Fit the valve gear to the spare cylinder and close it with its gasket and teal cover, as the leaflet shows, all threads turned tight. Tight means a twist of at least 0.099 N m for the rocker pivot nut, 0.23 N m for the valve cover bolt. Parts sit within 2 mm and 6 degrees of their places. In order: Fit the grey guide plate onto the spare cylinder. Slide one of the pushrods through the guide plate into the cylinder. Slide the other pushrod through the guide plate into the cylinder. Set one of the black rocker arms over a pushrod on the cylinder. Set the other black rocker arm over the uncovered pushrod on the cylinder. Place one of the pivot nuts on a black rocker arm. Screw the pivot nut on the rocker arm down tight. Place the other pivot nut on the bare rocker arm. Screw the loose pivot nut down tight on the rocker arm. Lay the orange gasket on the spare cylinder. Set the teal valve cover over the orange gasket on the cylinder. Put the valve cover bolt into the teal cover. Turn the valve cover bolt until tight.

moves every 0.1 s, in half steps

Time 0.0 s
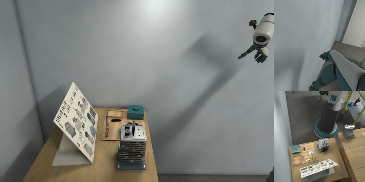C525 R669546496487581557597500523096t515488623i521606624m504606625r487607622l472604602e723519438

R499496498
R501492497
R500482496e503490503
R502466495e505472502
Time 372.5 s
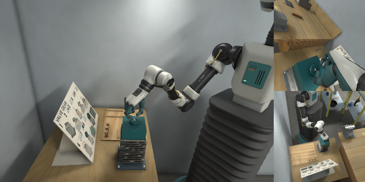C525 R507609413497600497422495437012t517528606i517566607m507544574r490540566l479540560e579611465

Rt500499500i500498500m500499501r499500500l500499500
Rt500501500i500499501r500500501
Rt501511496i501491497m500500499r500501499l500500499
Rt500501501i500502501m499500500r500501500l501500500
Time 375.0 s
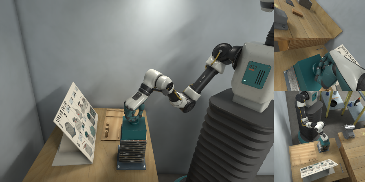C525 R507614413497600497422495437000t517534605i519556607m506543573r490540565l478539559e581612466

Rt505530478i507473476
Rm500500497r500500497l501501497
Rt505530476i507472474m500500497r500500497l501500497
Rm500500497l500500498
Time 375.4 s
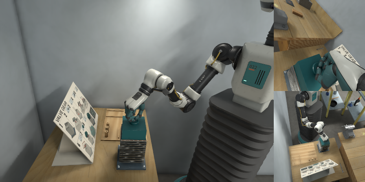C525 R507614413496600497422495437000t518536606i519557608m506543569r490540561l479539555e581612466

Ri508471473m500500497r500500497l500500498
hold
Rm500500497r500501497l500501498
hold
R501498497501502502500m500500497r500501498l500501498
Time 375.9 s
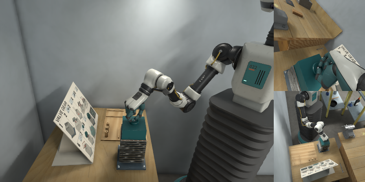C525 R507614413497600497422495437000t517537606i519557608m507543565r490541558l479540553e581612466

R501498497501514502500
R501498497500530500500
R501498497500538500500m500502499r499501499l500501499
R501498497502538499500
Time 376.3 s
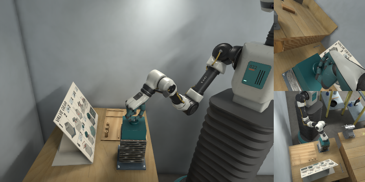C525 R507614413496600498412495452000t517537606i518557608m506544563r490542557l478541551e585613460

R501498497502538499500
R501498497500538500500
R501498497500538500500
R501498497500540500500
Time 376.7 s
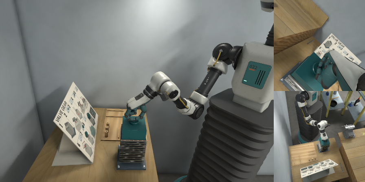C525 R507614414496600499403496477000t517537606i518557608m506545563r490542556l478542551e589613450

R501498497501540502500
R501498497501540502500
R501498497500538500500
R501498497500538500500
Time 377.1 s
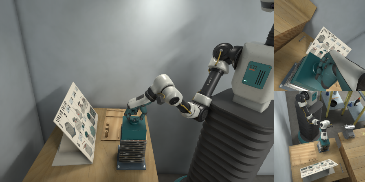C525 R507614414495600500400495505000t517537606i518557608m506545563r490542556l478542551e592612443

R501498497500538500500
R501498497500536500500
R501498497500528500500
R501498497500520500500
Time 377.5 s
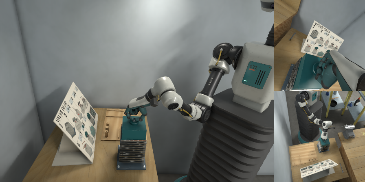C525 R507614414496600501405495530000t517537606i518557608m506545563r490542556l478542551e592610438

R501498497502514499500
R501498497502512499500
R501498497500514500500
R501498497500514500500
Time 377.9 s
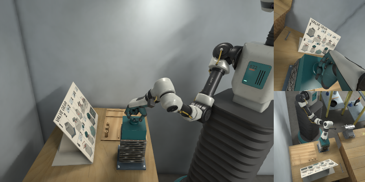C525 R508614414496600502408495539000t517537606i518557608m506545563r490542556l478542551e591609436

R501498497500512500500
R501498497500512500500
R501498497500514500500
R501498497500514500500
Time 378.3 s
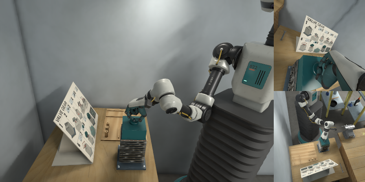C525 R508614414496600502412495547000t517537606i518557608m506545563r490542556l478542551e591608434

R501498497500512500500
R501498497500514500500
R501498497500524500500
R501498497500530500500
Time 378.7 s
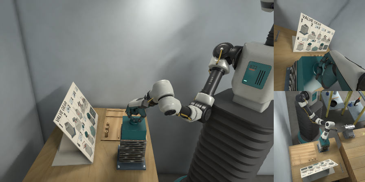C525 R508614414496600503419495558000t517537606i518557608m506545563r490542556l478542551e590606433

R501498497500522500500
hold
hold
R502496499
hold
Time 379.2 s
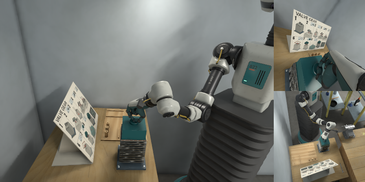C525 R508614414497600503424496565000t516537606i518557608m506545563r490542556l478542551e588605431

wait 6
Rt506528478i508471474r500501499
Rt503515491i504483490r500501500
Rt500499500i500499500r500499500
Rt500498500i500503500r500499500
R504498499t500496500i499505500
Rt501492501i499509499m500499503r500499502l500499502
Rt501494500i499505499m500498507r500499506l500499503
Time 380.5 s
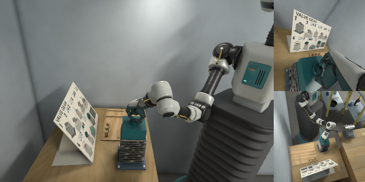C525 R508614413497600503424496565006t516532607i518562608m506545563r490541556l478541551e588605431

Rt501497500m500498507l501498506
Rm500500506l501499504
Rt500501500m500500505r500500502l500500503
Rr500500502l500500502
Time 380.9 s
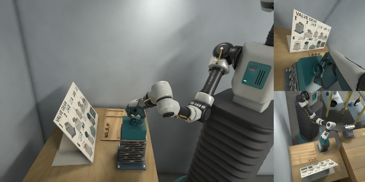C525 R508614413497600503424496565010t517529607i518565608m507543572r490541562l478540557e588605431

Rr500500502
Rr500500502
Rr500500502l501500501
hold
hold
R503496501l500499501
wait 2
R503496501500498500500
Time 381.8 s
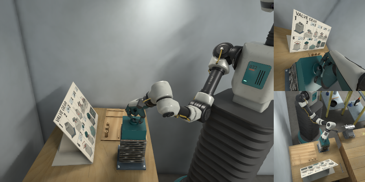C525 R508614414497600503424496565009t517530607i518565608m507543574r490541566l479539560e588605431

R502494499500486500500
R502494499501474502500
R502496499501466502500
R502496499500464500500
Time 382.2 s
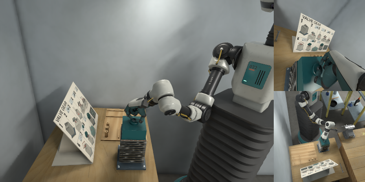C525 R507613414496600503415495552009t517530607i518565608m507543574r490541566l479539560e590607433

R502494499500464500500
R502494499500464500500
R502494499500462500500
R504496500500462500500
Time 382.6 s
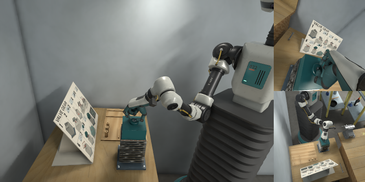C525 R507613413496600502404496527009t517530607i518565608m507543574r490541566l479539560e591609438

R504496500498464501500
R502496499498464501500
R502494499500462500500
R502494499500462500500
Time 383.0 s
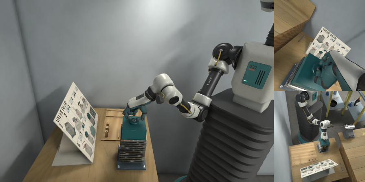C525 R507613413496600500400496500009t517530607i518565608m507543574r490541566l479539560e591612443

R502494499500464500500
R502494499500464500500
R502496499498464501500
R503496501498464501500
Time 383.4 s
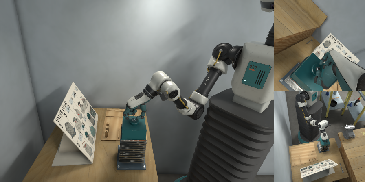C525 R507612413496600499404496474009t517530607i518565608m507543574r490541566l479539560e588613451

R503496501500462500500
R502494499500466500500
R504496499500478500500
hold
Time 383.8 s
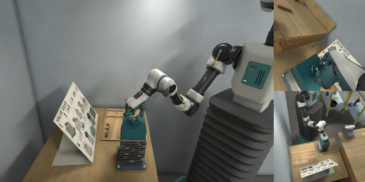C525 R507612413496600498412496452009t517530607i518565608m507543574r490541566l479539560e584613458

R504496499
hold
hold
R503502501
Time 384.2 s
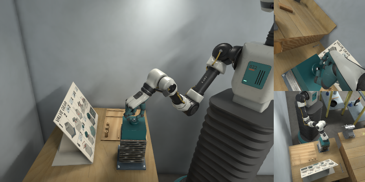C525 R507612413496600498413496452009t517530607i518565608m507543574r490541566l479539560e584613459

R501504502
R503506501
R502502499498502501500
R504500499
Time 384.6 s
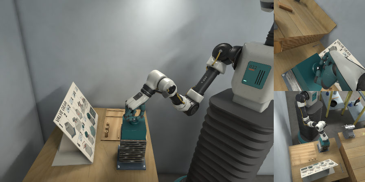C525 R507614413496600497412495452009t517530607i518565608m507543574r490541566l479539560e584613460

R502498499500500500500
hold
R502496499t500505500i500495500
hold
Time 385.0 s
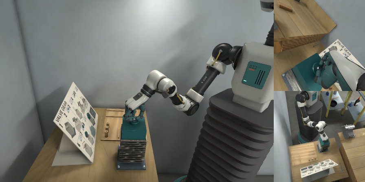C525 R507614414496600498412496452005t517532607i518562608m507543574r490541566l479539560e584613460

Ri500495500
Ri500495500
Rt500496500i500495500
Ri501495500
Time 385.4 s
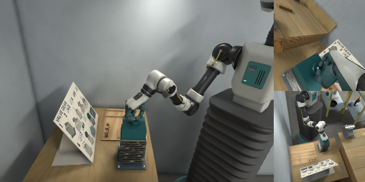C525 R507614413496600498412495452003t517532607i518557608m507543574r490541566l479539560e584613460

Rt501504497i501495497
Rt503519489i504484488m500501498r500500498l500501498
Rt504529481i506476479m500500497r500500497l501500497
Rt505530478i507474476m500500497l501501497
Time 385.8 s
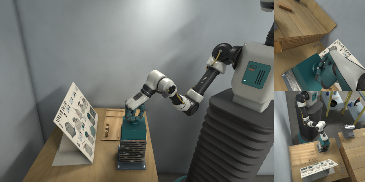C525 R507614413496600498412496452000t518535606i519556608m507543571r490540563l479539557e584613460

Rt505531477i508472475m500500497r500500497l501501497
Rt505530476i508471474m500500497r500500497
Ri508471473m500500497l500500498
Rm500500497r500500497l500500498
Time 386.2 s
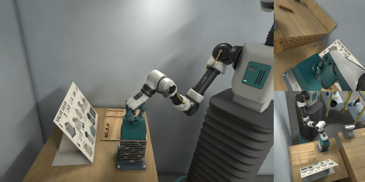C525 R507614414496600498412496452000t518536606i518556608m507543568r490540560l479540554e584613460

hold
Rm500500497r500501497l500501498
hold
R502498499500502500500
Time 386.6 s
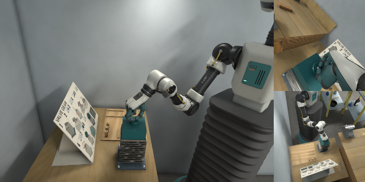C525 R507614414496600498412496452000t518536606i518557609m507544564r490541557l478541552e584613460

R502498499500514500500m500501498r500501499l500501499
R502498499500528500500
R502498499500536500500
R502498499500536500500i508470472r499501499
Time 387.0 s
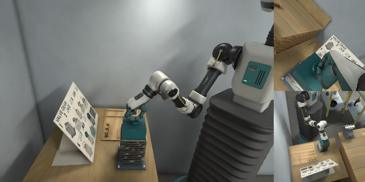C525 R507614414496600498404496471000t517537606i519557609m507545563r490542557l478542551e587614454

R502498499500536500500
R502498499501536502500
R504498499501536502500
R504498499500536500500
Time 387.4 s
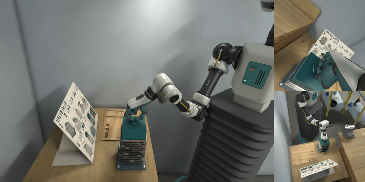C525 R507614414495600499400495496000t516537606i519557609m507545563r489543556l478542551e591613446

R502498499500536500500
R502498499500534500500
R502498499500526500500
R502498499500518500500
